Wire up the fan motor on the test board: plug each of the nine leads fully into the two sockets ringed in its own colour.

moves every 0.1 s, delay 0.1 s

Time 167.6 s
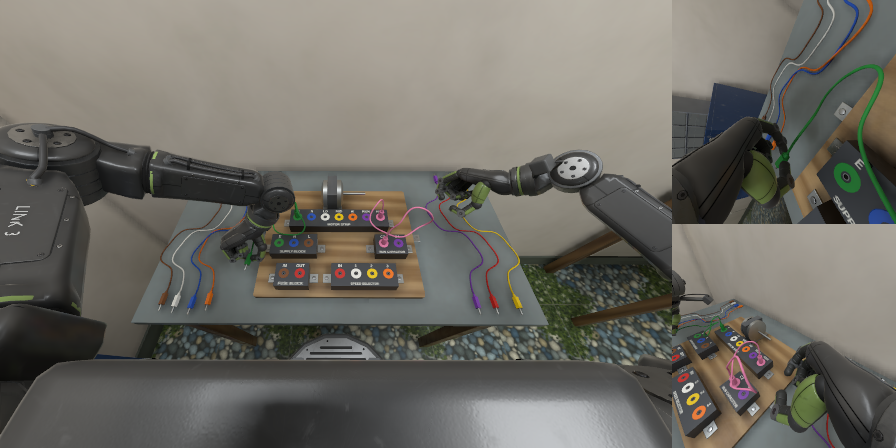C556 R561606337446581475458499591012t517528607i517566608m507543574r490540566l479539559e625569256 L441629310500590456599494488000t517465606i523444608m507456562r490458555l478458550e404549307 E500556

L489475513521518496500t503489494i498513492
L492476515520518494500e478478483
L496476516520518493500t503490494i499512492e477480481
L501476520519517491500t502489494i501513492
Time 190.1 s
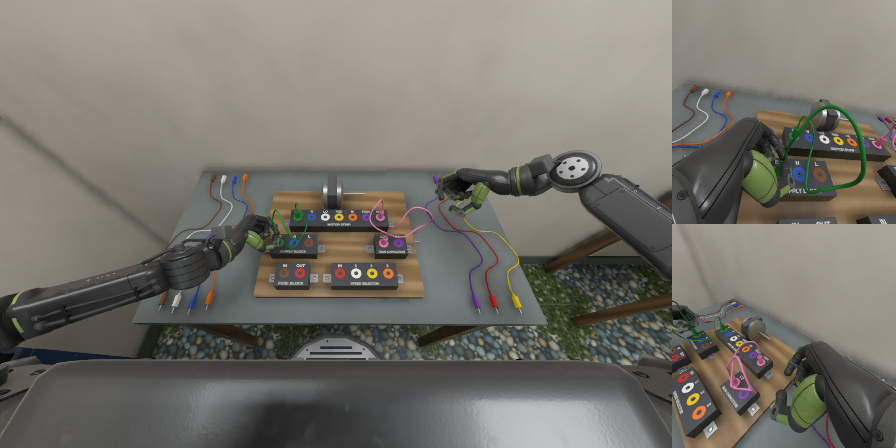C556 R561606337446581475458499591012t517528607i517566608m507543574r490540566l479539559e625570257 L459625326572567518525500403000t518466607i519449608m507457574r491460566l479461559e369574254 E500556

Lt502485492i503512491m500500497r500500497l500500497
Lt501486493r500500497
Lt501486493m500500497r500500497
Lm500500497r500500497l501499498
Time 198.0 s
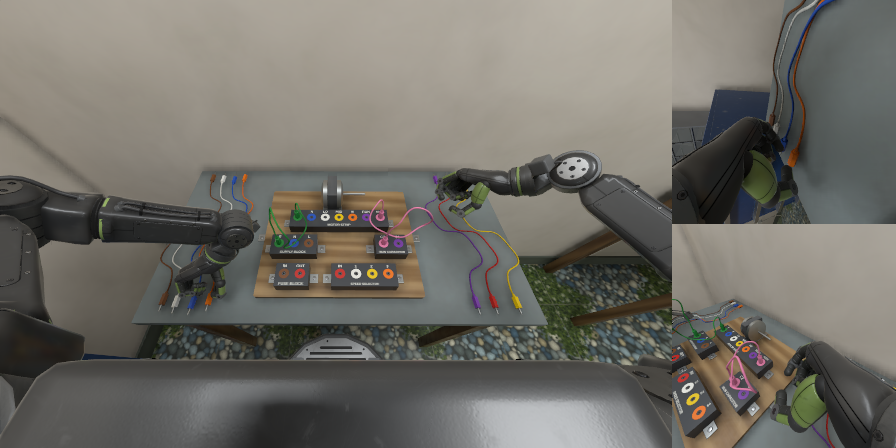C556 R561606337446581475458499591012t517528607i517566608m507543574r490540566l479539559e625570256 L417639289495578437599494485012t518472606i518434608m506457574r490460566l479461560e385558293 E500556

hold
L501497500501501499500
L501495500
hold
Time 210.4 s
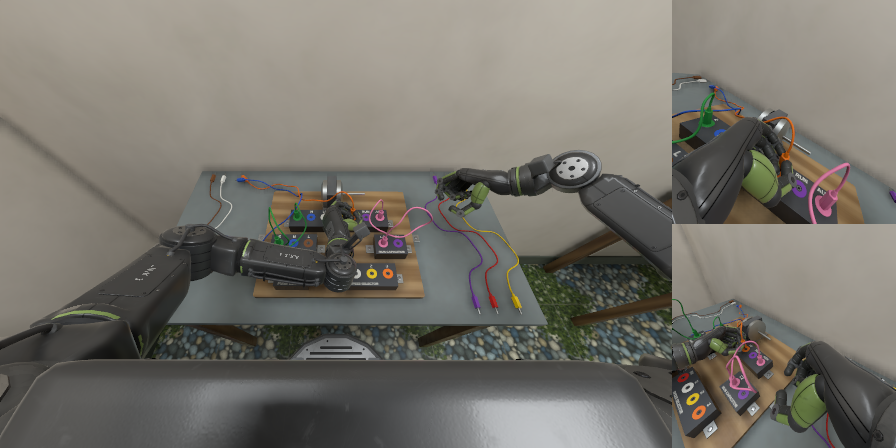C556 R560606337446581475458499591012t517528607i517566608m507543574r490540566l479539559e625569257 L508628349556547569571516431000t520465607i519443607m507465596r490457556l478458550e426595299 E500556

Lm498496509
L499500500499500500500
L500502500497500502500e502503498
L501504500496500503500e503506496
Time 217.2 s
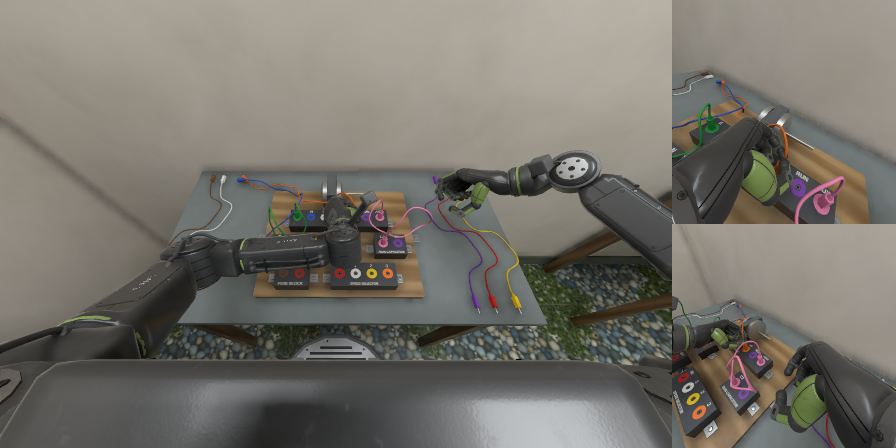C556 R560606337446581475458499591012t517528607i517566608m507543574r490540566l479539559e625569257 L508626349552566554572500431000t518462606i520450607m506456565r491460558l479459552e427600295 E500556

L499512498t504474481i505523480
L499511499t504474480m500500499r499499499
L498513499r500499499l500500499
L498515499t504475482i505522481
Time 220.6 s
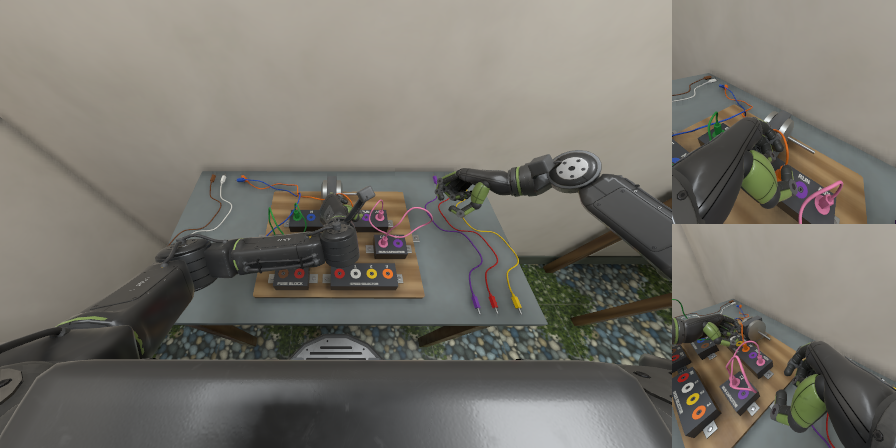C556 R560606337446581475458499591012t517528607i517566608m507543574r490540566l479539559e625569256 L505619346552567553571500430012t517472607i518434608m506457575r490460566l478461560e424599295 E500556

L468465497498515503500i500501500e453473502
L458474500498519504500e438468490
L448481501497522505500e427461477
L440489500497524506500e424457462
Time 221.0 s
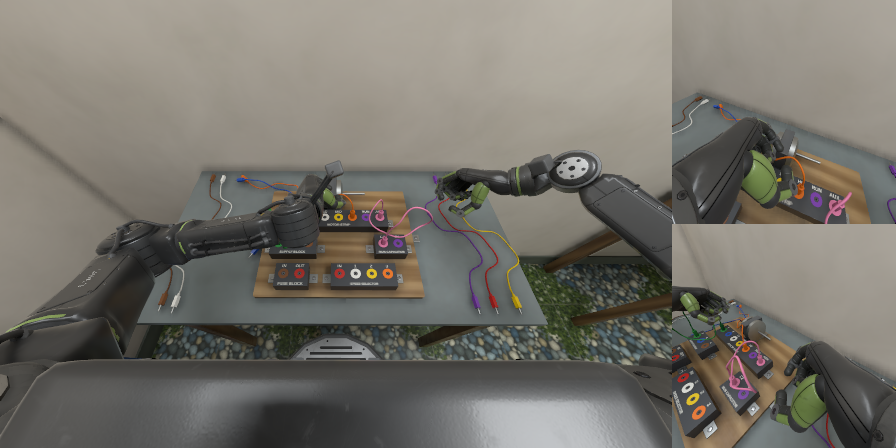C556 R560606337446581475458499591012t517528607i517566608m507543574r490540566l479539559e625569256 L492605345559571539555500416012t517472607i517434608m506457575r490460566l478461560e404587295 E500556

L436496499498524506500e431455451
L434498498498522505500e442453446
L434499497498521505500
L441500497499519505500
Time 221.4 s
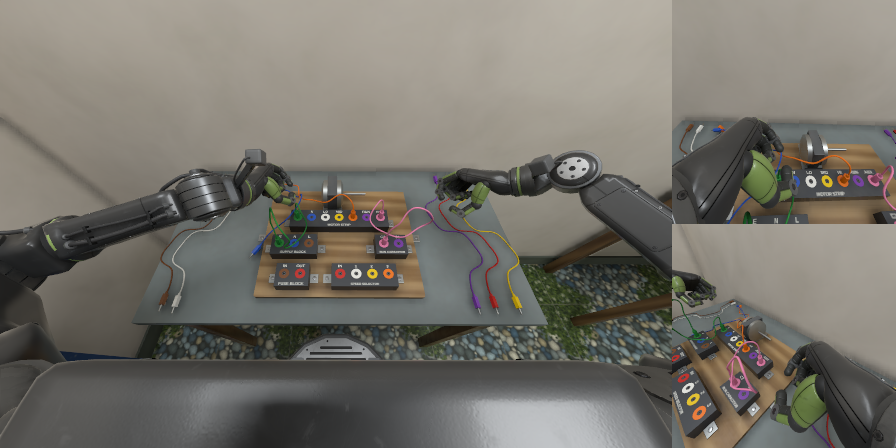C556 R561606337446581475458499591012t517528607i517566608m507543574r490540566l479539559e625569256 L466603344561578514523500403012t517472607i517434608m506457575r490460566l478461560e375568275 E500556

L449501497500516504500
L455503497500515503500
L459506497500514503500
L466508497501512503500
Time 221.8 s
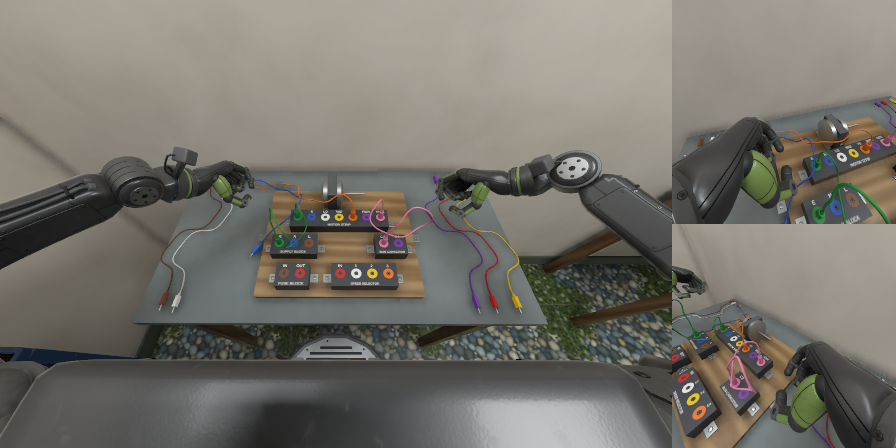C556 R561606337446581475458499591012t517528607i517566608m507543574r490540566l479539559e625569257 L442604342558581498498499400011t517472607i517434608m506457575r490460566l478461560e366556259 E500556

L477508496501509503500
L488506497500506502500
L496503498500503501500
L500501499
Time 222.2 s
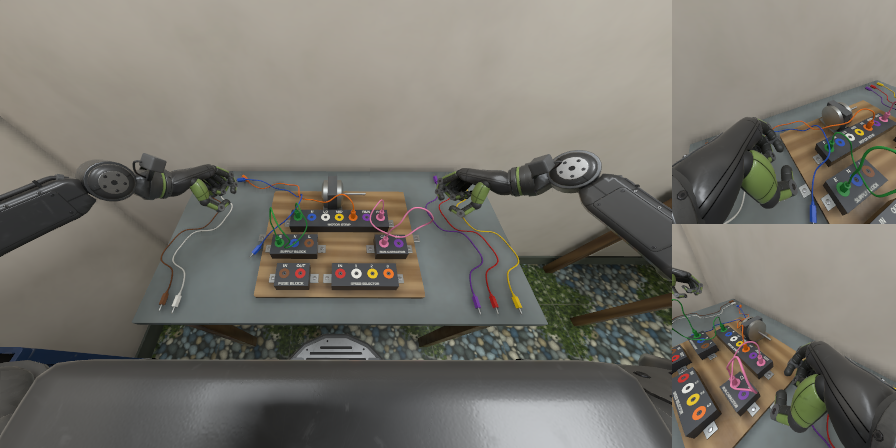C556 R561606337446581475458499591012t517528607i517566608m507543574r490540566l479539559e625569257 L431607341555583491484500401011t517472607i517434608m506457575r490460566l478461560e365555256 E500556

hold
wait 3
L501499499
hold
hold
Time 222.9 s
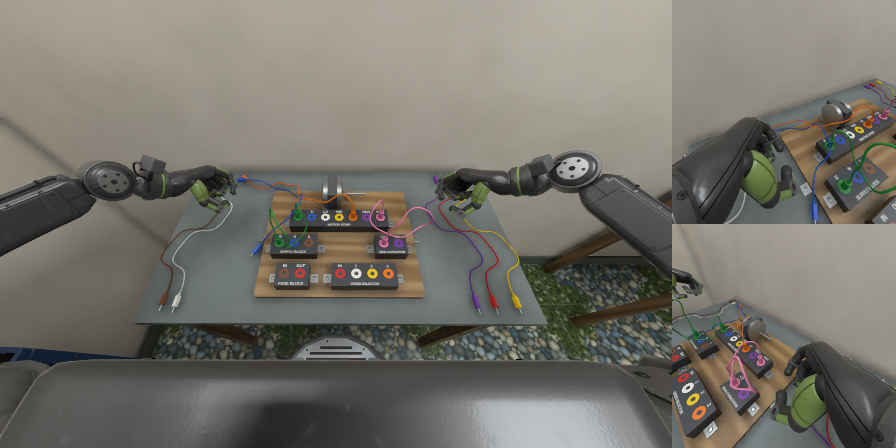C556 R561606337446581475458499591012t517528607i517566608m507543574r490540566l479539559e625569257 L431608341554583491483500401011t517472607i517434608m506457575r490460566l478461560e365555256 E500556

L501501497500499500500t500502500i500498500
L502504495500497501500
L502508493500493503500
L503511491500490504500
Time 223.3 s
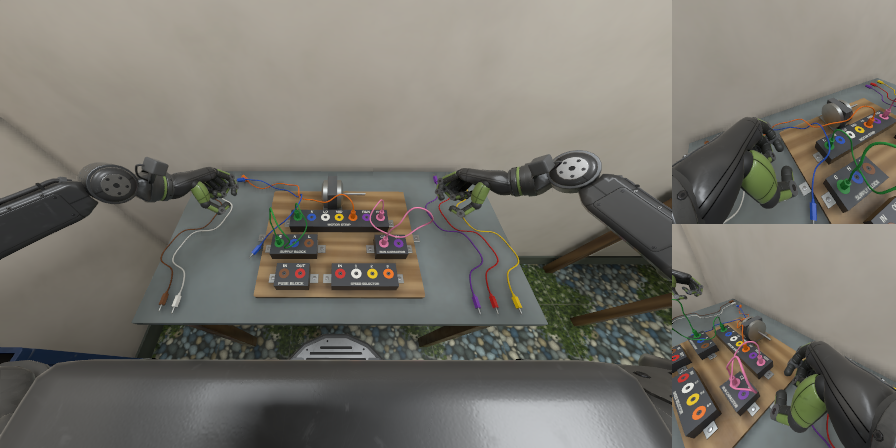C556 R561606337446581475458499591012t517528607i517566608m507543574r490540566l479539559e625569257 L432609340554584492485499401013t517473606i517433608m506457575r490460566l478461560e365555255 E500556

L505515487500488504500
L506517485500486505500
L507519484500484505500
L506519485500483505500
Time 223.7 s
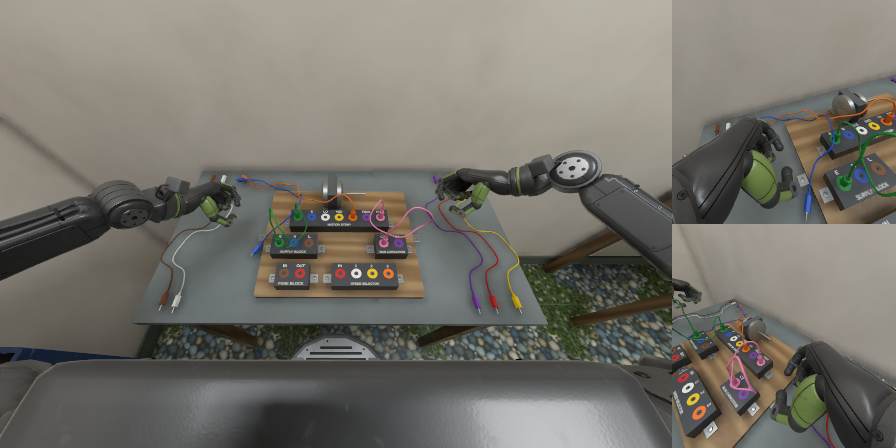C556 R561606337446581475458499591012t517528607i517566608m507543574r490540566l479539559e625569257 L434616335549587500503499400014t517474607i517432608m506457575r490460566l478461560e364555253 E500556

L506519485500483506500e503510507
L506519486499483506500e505512513
L506519487499483505500
L506519487499484505500
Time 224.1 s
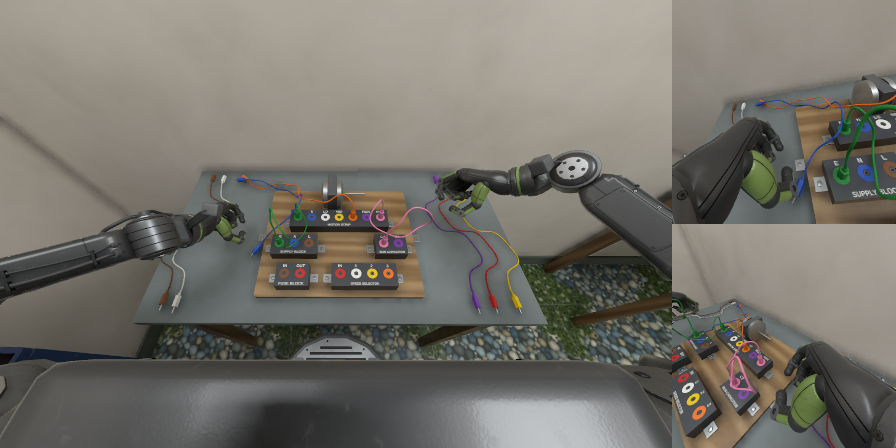C556 R561606337446581475458499591012t517528607i517566608m507543574r490540566l479539559e625569257 L436625329540591511528499404014t517474607i517432608m506457575r490460566l478461560e365560256 E500556

L505519488499486504500
L504520490498489503500
L503519492498493502500
L502516495499495502500
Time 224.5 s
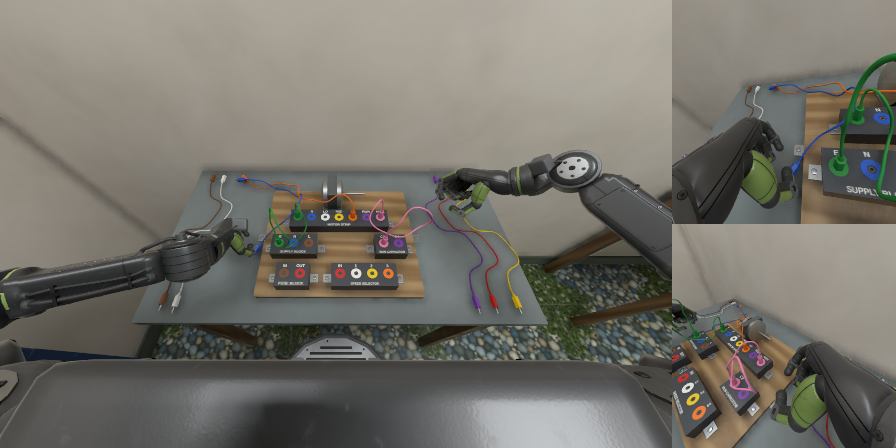C556 R561606337446581475458499591012t517528607i517566608m507543574r490540566l479539559e625569257 L438634325531594517548500412014t517474607i517432608m506457575r490460566l478461560e369568261 E500556

L500511497
L499506499
L500503499
hold
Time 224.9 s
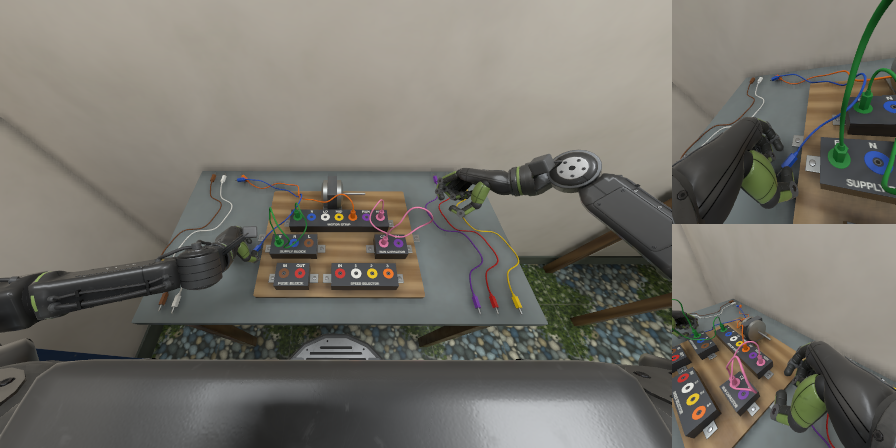C556 R561606337446581475458499591012t517528607i517566608m507543574r490540566l479539559e625569257 L438639324529594517552500414014t517474607i517432608m506457575r490460566l478461560e371572263 E500556

hold
hold
L499500499
L499502500
L500504500
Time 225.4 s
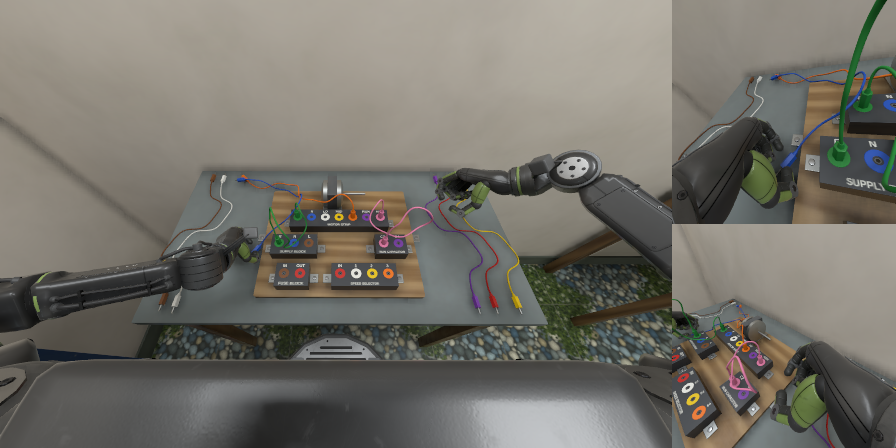C556 R561606337446581475458499591012t517528607i517566608m507543574r490540566l479539559e625569257 L438640323529594517551500414014t517474607i517432608m506457575r490460566l478461560e371573263 E500556

L500505500
L499505500500499500500
L499505500
L500505500
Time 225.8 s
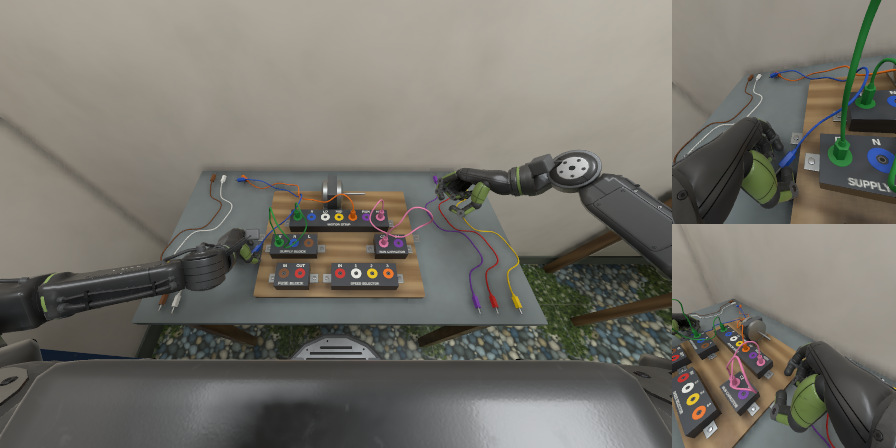C556 R561606337446581475458499591012t517528607i517566608m507543574r490540566l479539559e625569257 L438642324528594517552500415014t517474607i517432608m506457575r490460566l478461560e371574263 E500556

L500505499
L500505499
L500499499
hold
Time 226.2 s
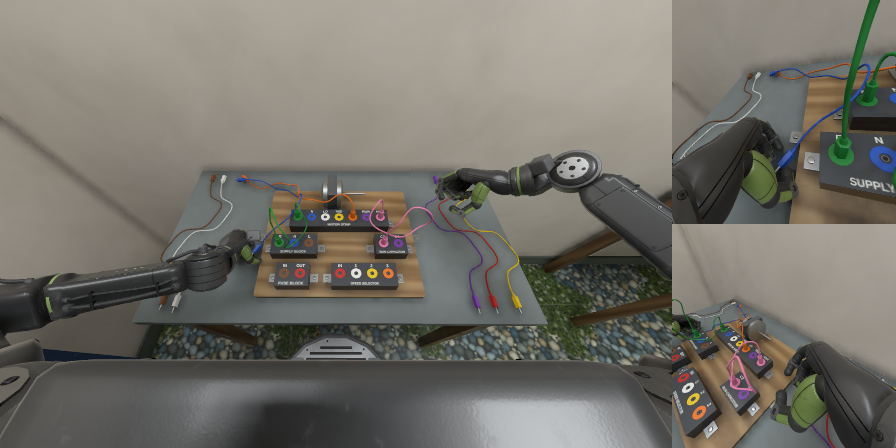C556 R561606337446581475458499591012t517528607i517566608m507543574r490540566l479539559e625569257 L438644324529594517552499415014t518474606i517432608m506457575r490460566l478461560e372575264 E500556

Lt499500500
hold
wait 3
L499502499
L499504499
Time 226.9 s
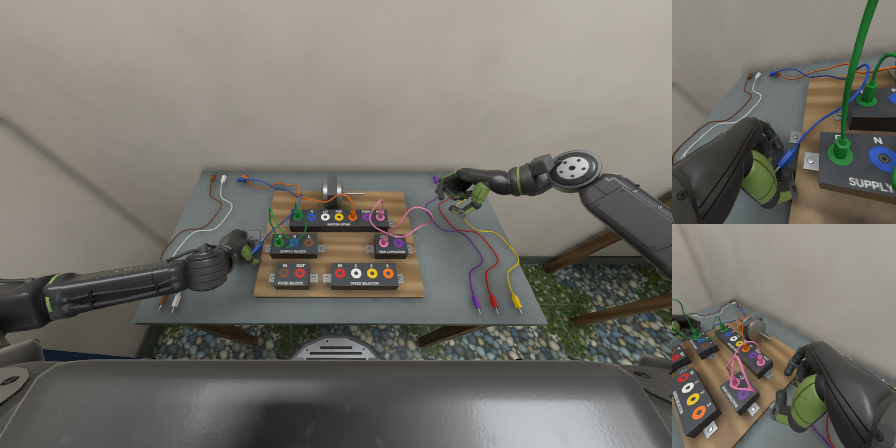C556 R561606337446581475458499591012t517528607i517566608m507543574r490540566l479539559e625569257 L438644324529594517552500415014t517474606i517432608m506457575r490460566l478461560e372575264 E500556

L500499499
hold
hold
hold
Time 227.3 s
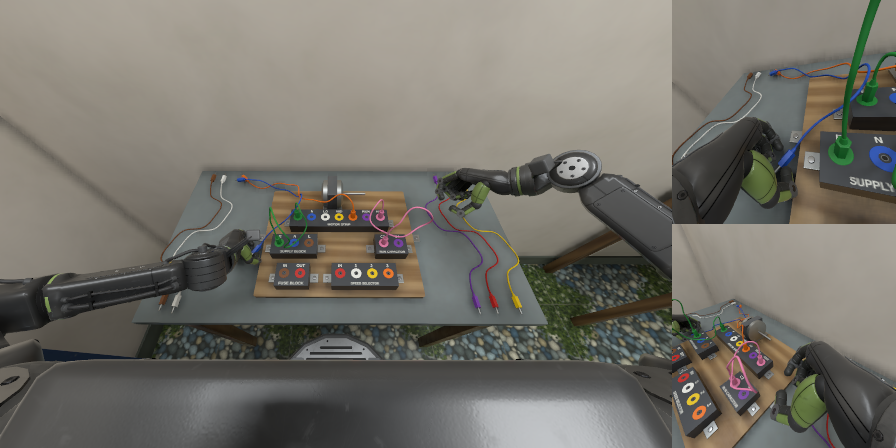C556 R561606337446581475458499591012t517528607i517566608m507543574r490540566l479539559e625569257 L438644324529594517552499415014t517473606i517432608m506457575r490460566l478461560e372575263 E500556

Lt501500500
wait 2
L499499499501505500500
L498499500501513500500
L497499500501518500500
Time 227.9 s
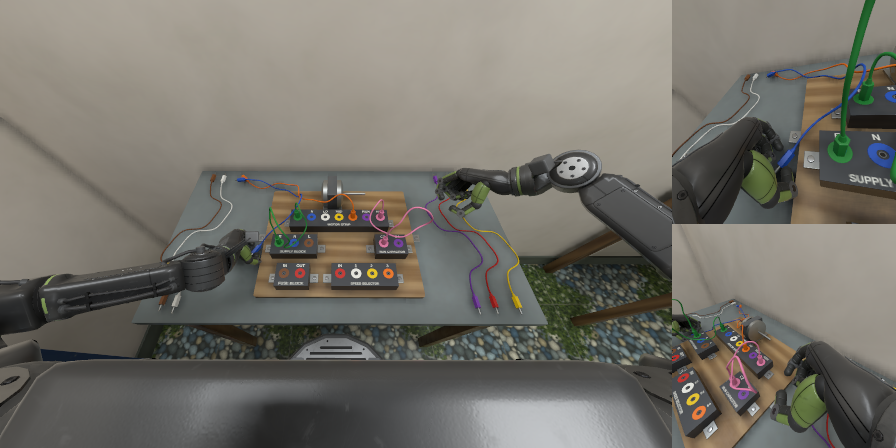C556 R561606337446581475458499591012t517528607i517566608m507543574r490540566l479539559e625569257 L438644324530594516547500412014t517473606i517432608m506457575r490460566l478461560e371574263 E500556

L497498500501518499500
L497498500501513499500
hold
L500500499
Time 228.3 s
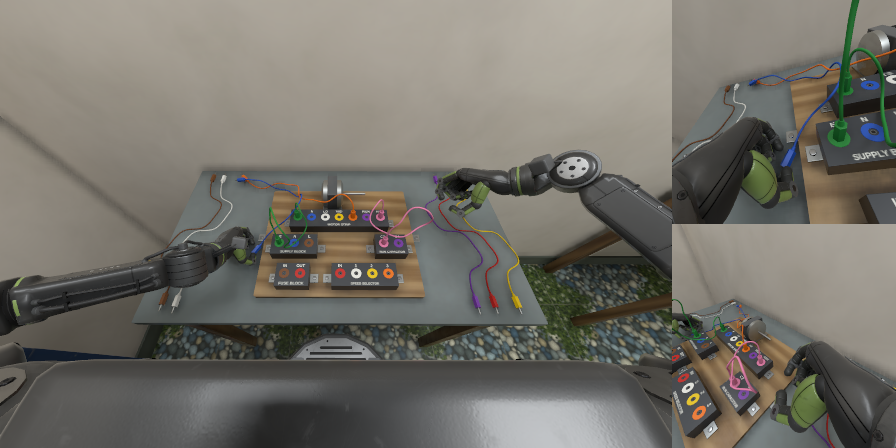C556 R561606337446581475458499591012t517528607i517566608m507543574r490540566l479539559e625569257 L437644324533594510526500404014t517473606i517432608m506457575r490460566l478461560e368568259 E500556

L500503499
L500505499
L500505499
L500505499
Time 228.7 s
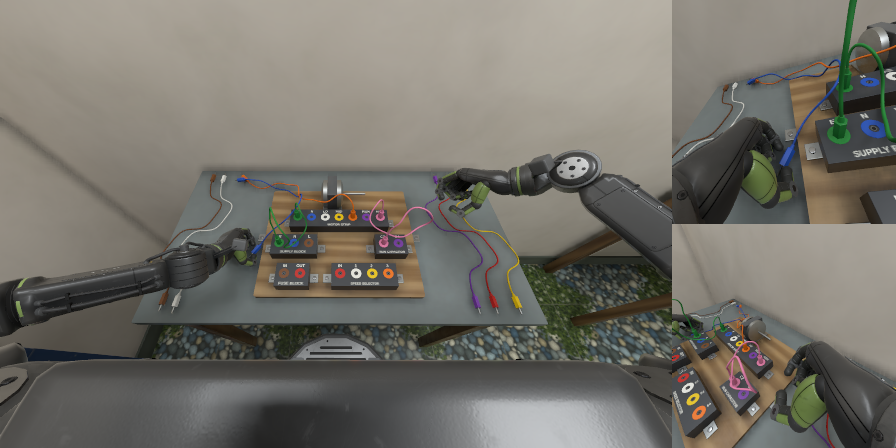C556 R561606337446581475458499591012t517528607i517566608m507543574r490540566l479539559e625569257 L437645324533594510526500404014t517473606i517432608m506457575r490460566l478461560e368569259 E500556

L500499499
hold
hold
hold
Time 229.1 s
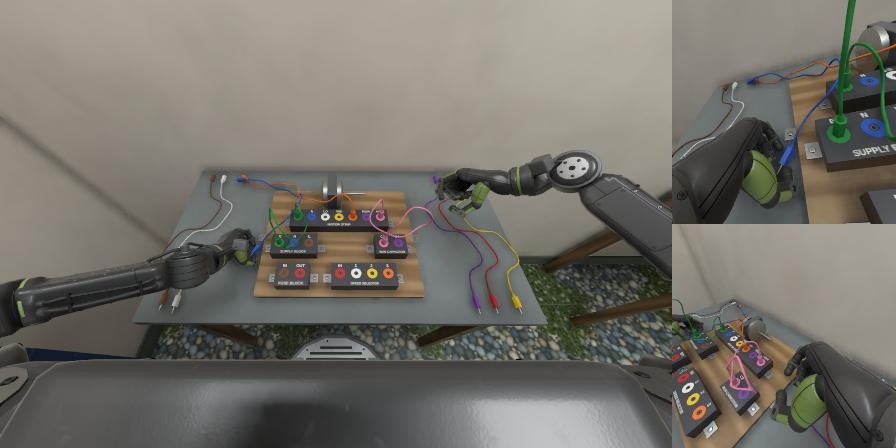C556 R561606337446581475458499591012t517528607i517566608m507543574r490540566l479539559e625569257 L438645324533594510526500404014t518473606i517432608m506457575r490460566l478461560e368569259 E500556

hold
hold
L499499501
L499499503499499500500
L498499504499498501500t499500500
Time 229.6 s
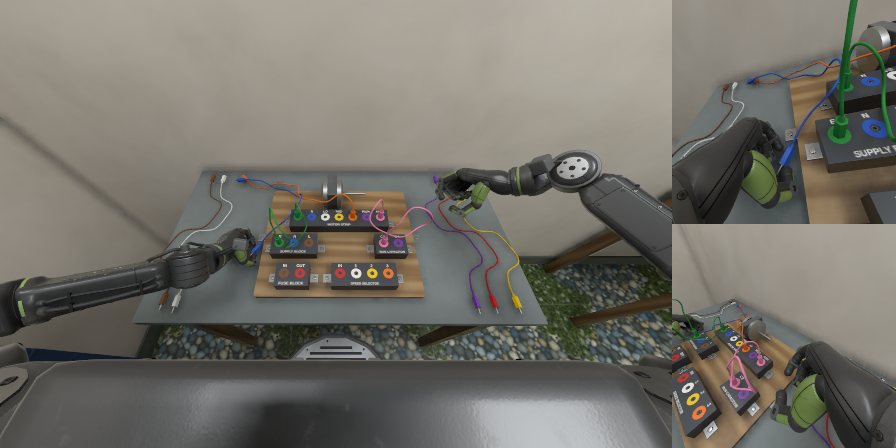C556 R561606337446581475458499591012t517528607i517566608m507543574r490540566l479539559e625569257 L437645325533594509527500404014t518473606i517432608m506457575r490460566l478461560e368569259 E500556

L496498504500497500500
L493498503500496500500
L491499501500496500500
L494499501500495500500
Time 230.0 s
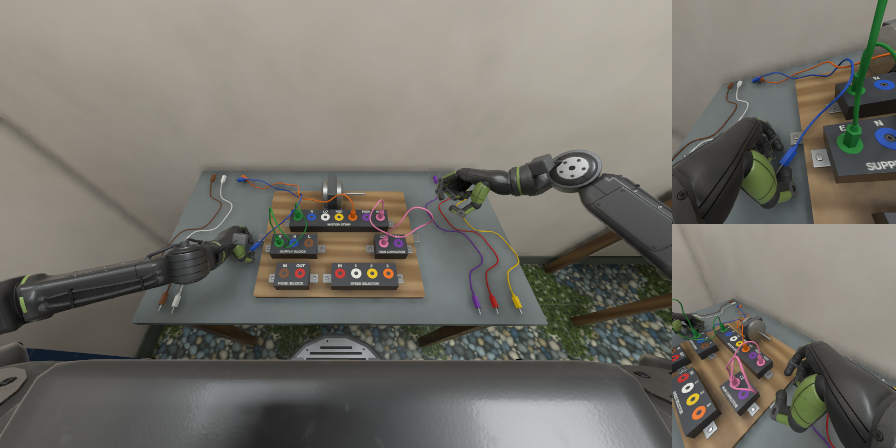C556 R561606337446581475458499591012t517528607i517566608m507543574r490540566l479539559e625569257 L435645326532594510531500405014t517473606i517432608m506457575r490460566l478461560e369569259 E500556

L497499500500494500500
L501499499500495500500
L503499499500497500500
hold
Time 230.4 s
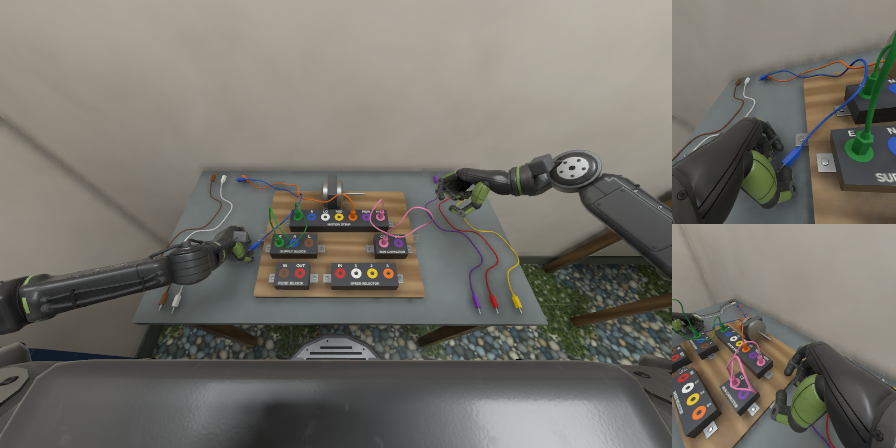C556 R561606337446581475458499591012t517528607i517566608m507543574r490540566l479539559e625569257 L434645327532594513538499408014t517473606i517432608m506457575r490460566l478461560e369570259 E500556

hold
hold
hold
L503500500501495500500t501495500i501505500
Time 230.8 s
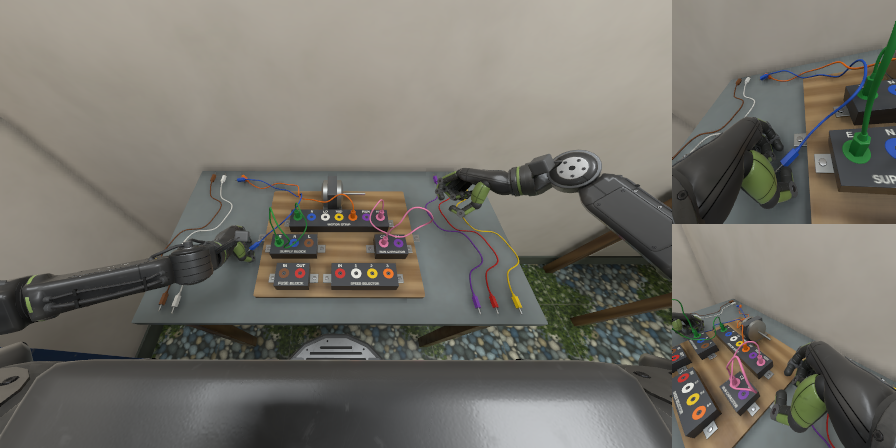C556 R561606337446581475458499591012t517528607i517566608m507543574r490540566l479539559e625569257 L435645327532594513539499408014t517473606i517432608m506457575r490460566l478461560e369571260 E500556

L505500500501491500500
L504499500500493500500i500505500
Li500505500
Lt500499500i500505500
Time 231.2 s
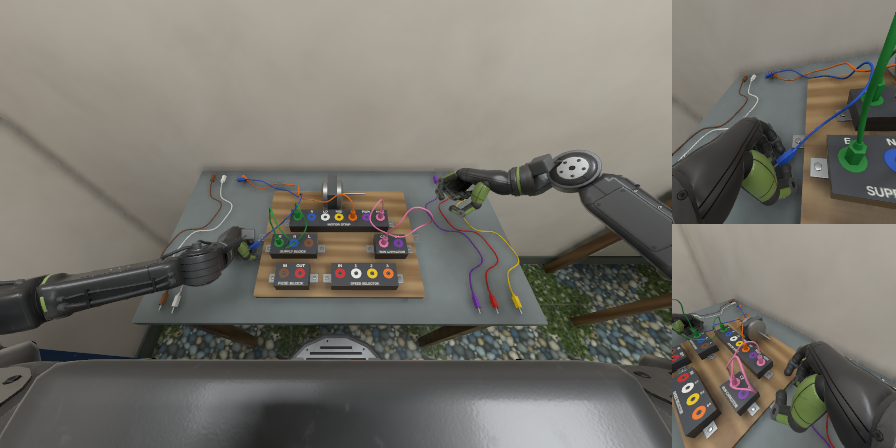C556 R561606337446581475458499591012t517528607i517566608m507543574r490540566l479539559e625569257 L436645327530594516547500412007t518469606i518438608m506457575r490460566l478461560e371574262 E500556

Lt500499500i501505500
Lt500497500i500501500
Lt501492496i502509495m500500498r500500499l500500499
Lt502482489i504517488m500500497r500500497l501500497
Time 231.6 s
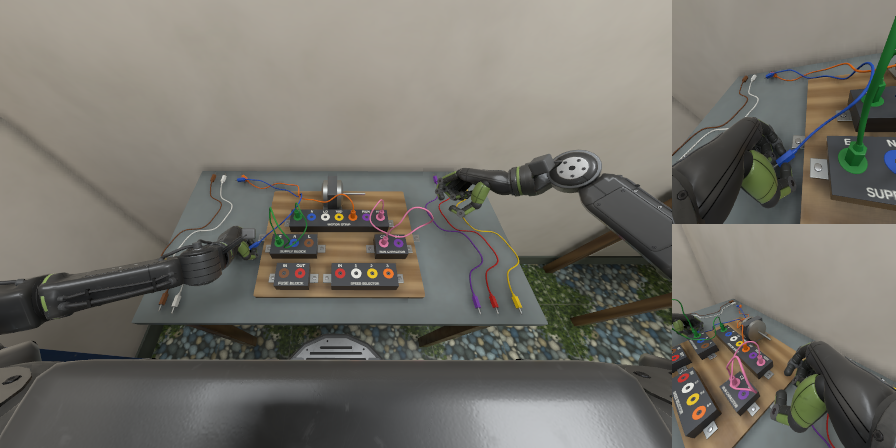C556 R561606337446581475458499591012t517528607i517566608m507543574r490540566l479539559e625569257 L436645327530594516547500412004t518468607i518441608m506457575r490460566l478461560e371574262 E500556

Lt503476484i505523482m500500497
Li504520485m500500497r500500497l501499497
Lt503476485i505522485m500500497r500500497l501500498
Lm500500497l500500498
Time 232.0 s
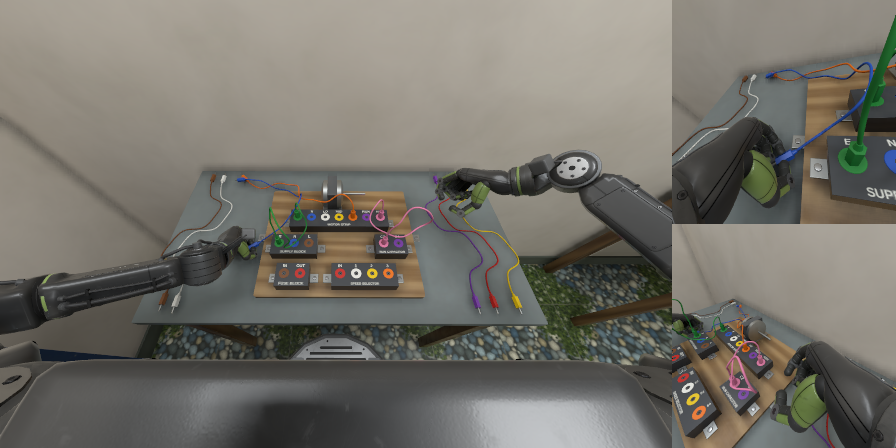C556 R561606337446581475458499591012t517528607i517566608m507543574r490540566l479539559e625569257 L436645327530594516547500412000t518464604i519443606m506457571r490460562l479460556e371574262 E500556

Lt504478486i505523484m500500497r500500497l500500498
hold
Lt505478485m500500497r500500497l500499498
hold
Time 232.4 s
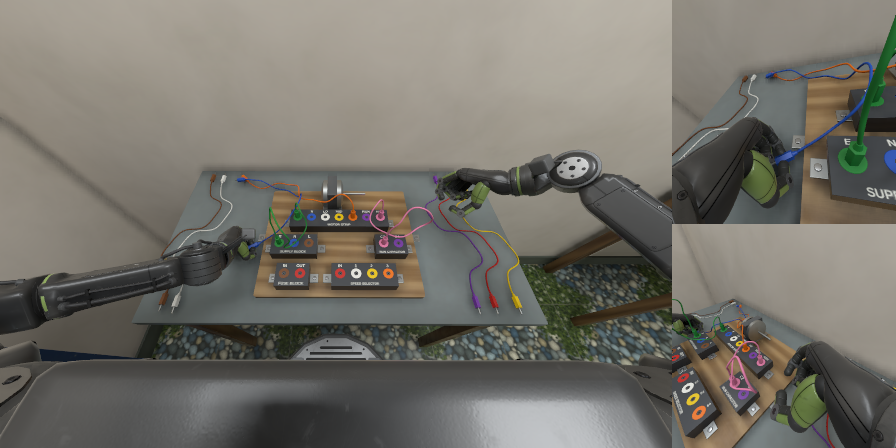C556 R561606337446581475458499591012t517528607i517566608m507543574r490540566l479539559e625569257 L436645327530594516547500412000t517464605i519443607m506456567r491460559l479460554e371574262 E500556

L500497499m500500497r499499498l500499498
L500493499
L500487499
L500482500m500499499r500499499l500499499
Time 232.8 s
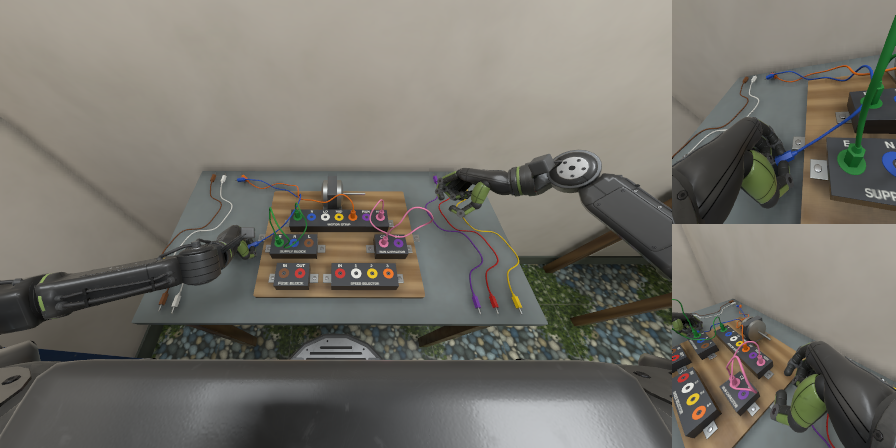C556 R561606337446581475458499591012t517528607i517566608m507543574r490540566l479539559e625569257 L436643327530594516547500412000t516464605i519443607m506456564r490459557l478459552e371573262 E500556

L500475502
L501468503500501500500
L502462506t505478485m500499499r500498499
L503459508500501500500e498484506
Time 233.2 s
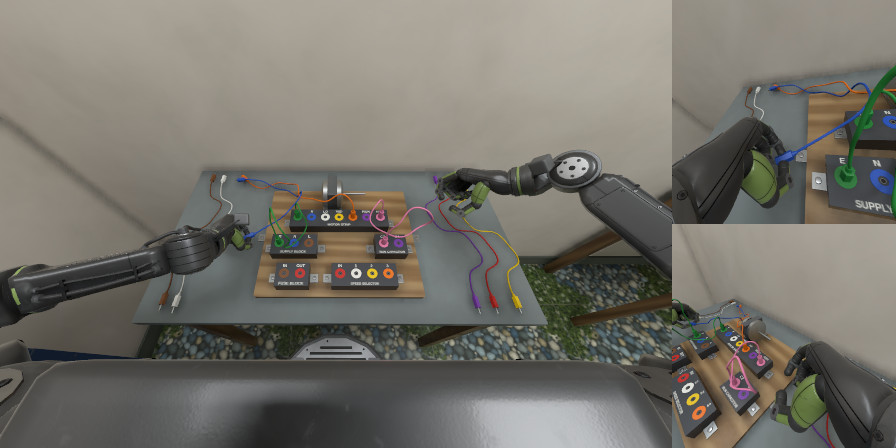C556 R561606337446581475458499591012t517528607i517566608m507543574r490540566l479539559e625569257 L437632329530594516546500411000t516464605i519443607m506455563r490458556l478458551e369569261 E500556

L505456511500502500500
L507455513500503501500
L509455515501503502500
L512455517503503503500
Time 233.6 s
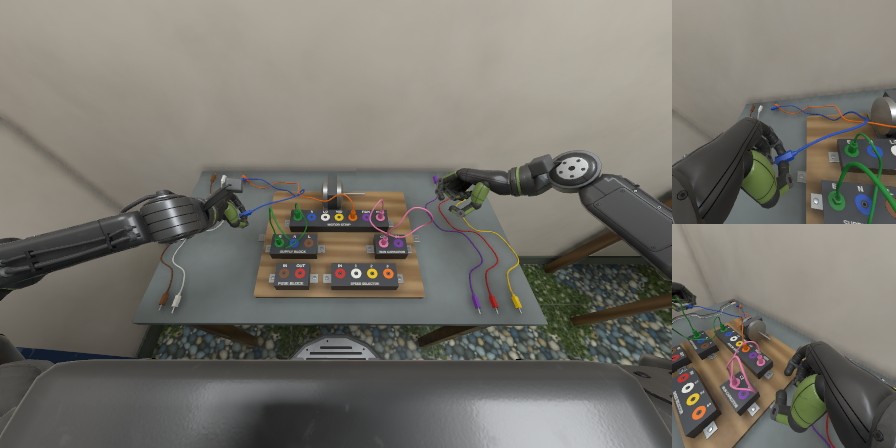C556 R561606337446581475458499591012t517528607i517566608m507543574r490540566l479539559e625569257 L439613334530594515544501410000t516464605i519443607m506455563r490457556l478458551e369563265 E500556

L515457518504503504500
L518459519504503505500e515492532
L519460519504503505500e518491533
L520460519505503505500e519488532
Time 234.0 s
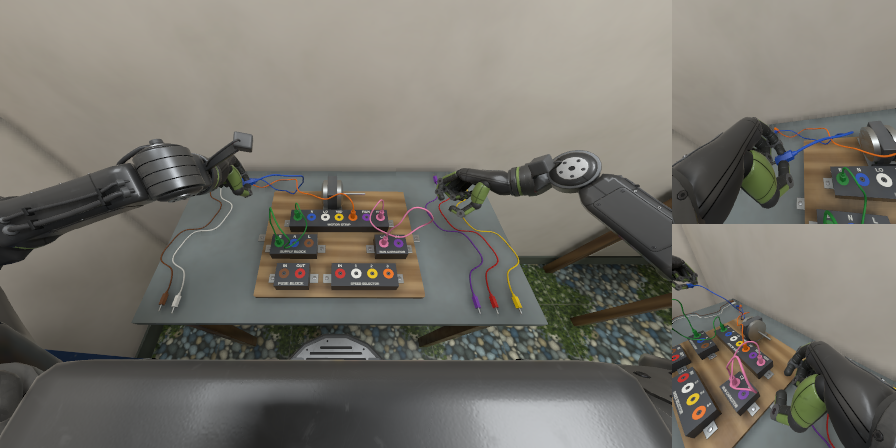C556 R561606337446581475458499591012t517528607i517566608m507543574r490540566l479539559e625569257 L446594343524595519539508408000t517464605i519443607m506455563r490457556l478458551e374560277 E500556

L520461519506504505500e521488530
L520463518506504505500e520488527
L520465516505503504500
L520467515505502504500
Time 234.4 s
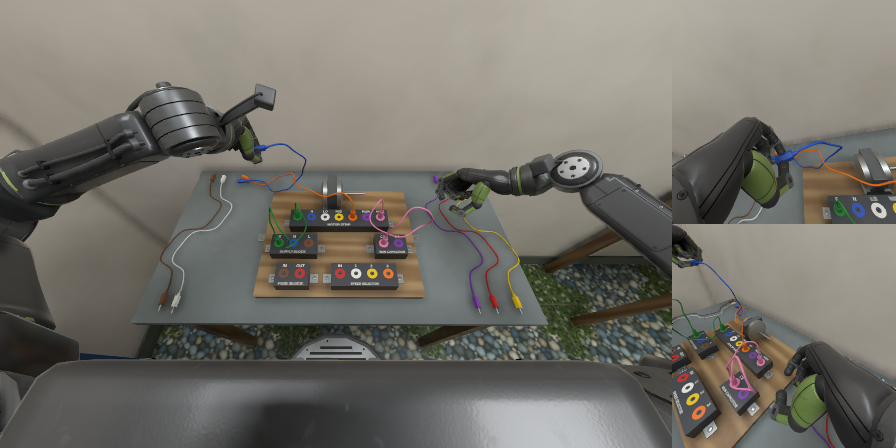C556 R561606337446581475458499591012t517528607i517566608m507543574r490540566l479539559e625569256 L455578352518595525533518407000t517464605i519443607m506455563r490457556l478458551e382555290 E500556

L519469515505502504500
L519470514506503503500
L519470514506503503500
L518471514505502503500
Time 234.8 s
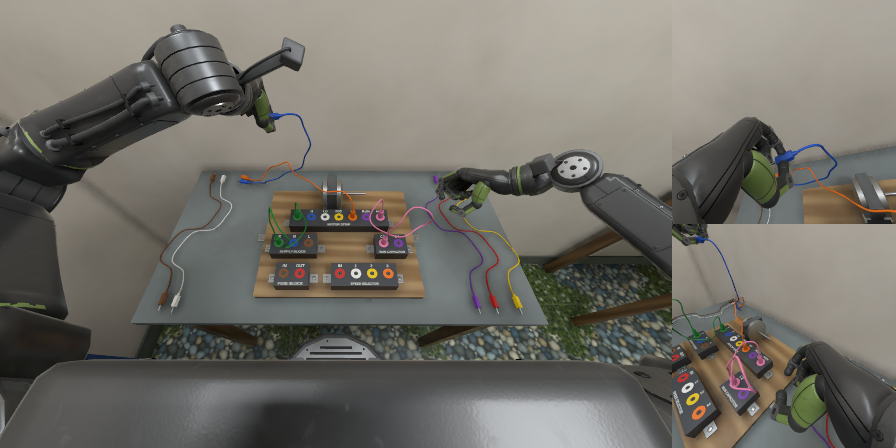C556 R561606337446581475458499591012t517528607i517566608m507543574r490540566l479539559e625569256 L463564359514594531528526408000t517464605i519443607m506455563r490457556l478458551e392549299 E500556

L519471513505502503500t506477485
L519471513506503503500e519482511
L519471513506503503500
L518471513506502503500
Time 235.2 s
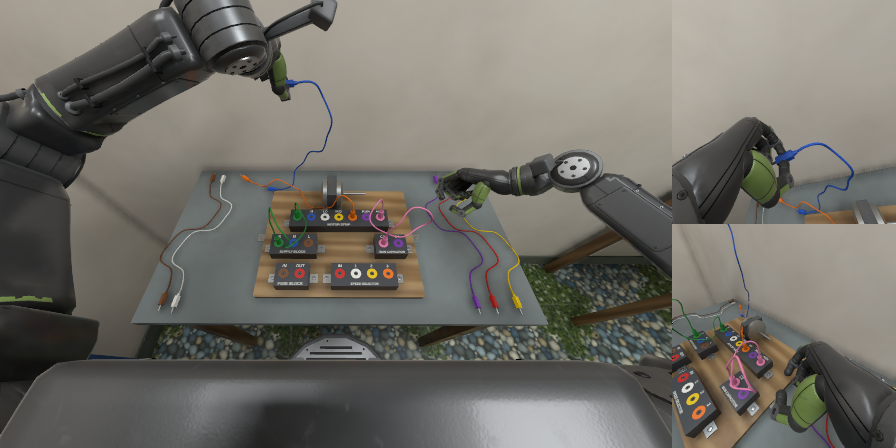C556 R561606337446581475458499591012t517528607i517566608m507543574r490540566l479539559e625569256 L472552366511592538523535409000t517464605i519443607m506455563r490457556l478458551e401542305 E500556

L515476511505502502500
L512480508504501501500
L508485506503501501500
L504491503
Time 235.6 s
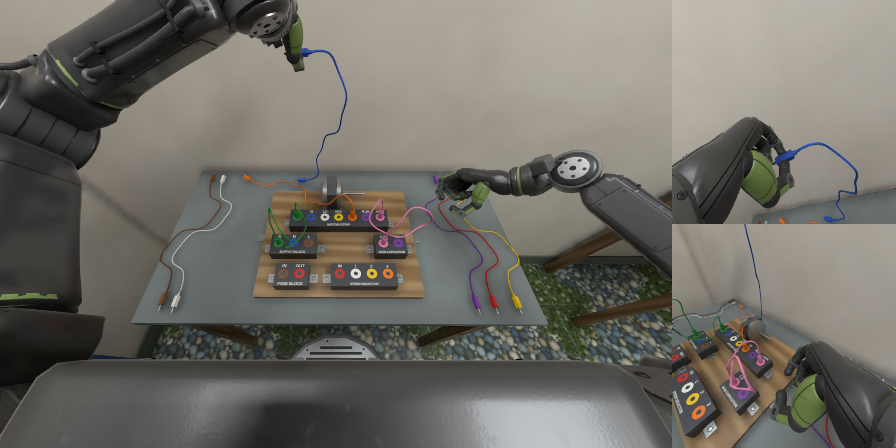C556 R561606337446581475458499591012t517528607i517566608m507543574r490540566l479539559e625569256 L478542371508590543520541411000t517464605i519443607m506455563r490457556l478458551e409536309 E500556

L501496501
hold
L499498499
hold
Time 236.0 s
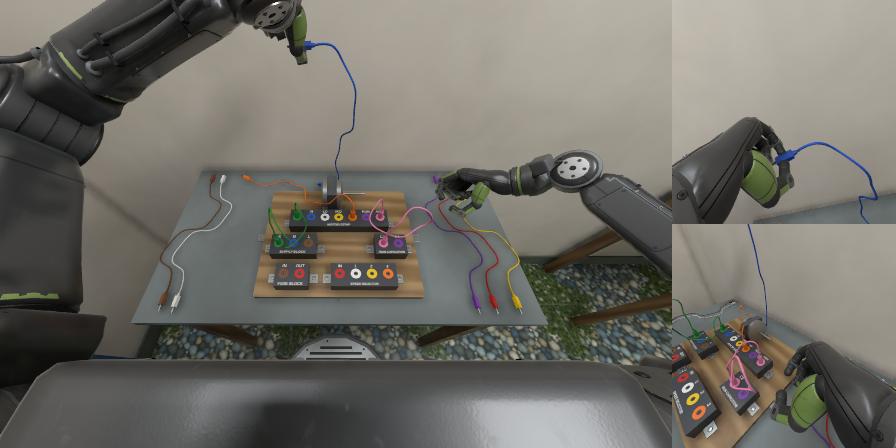C556 R561606337446581475458499591012t517528607i517566608m507543574r490540566l479539559e625569256 L479541372508589544519542411000t517464605i519443607m506455563r490457556l478458551e411535309 E500556

hold
hold
hold
hold
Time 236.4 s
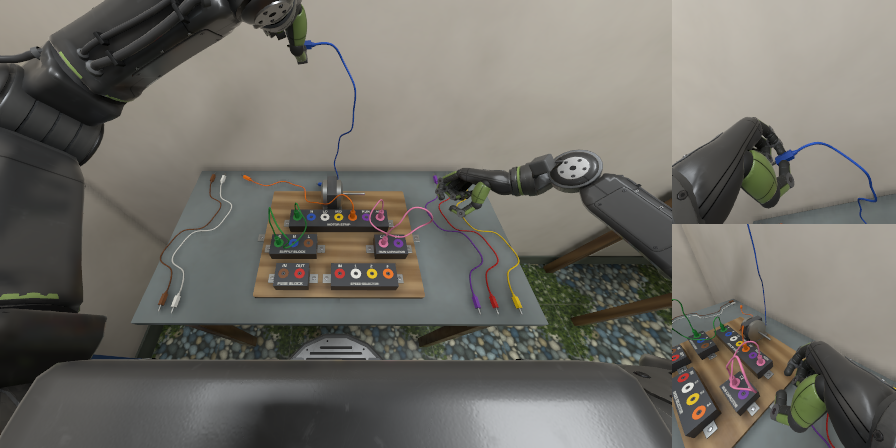C556 R561606337446581475458499591012t517528607i517566608m507543574r490540566l479539559e625569256 L480541372508589544519542411000t517464605i519443607m506455563r490457556l478458551e411535309 E500556

L497499498
hold
hold
hold
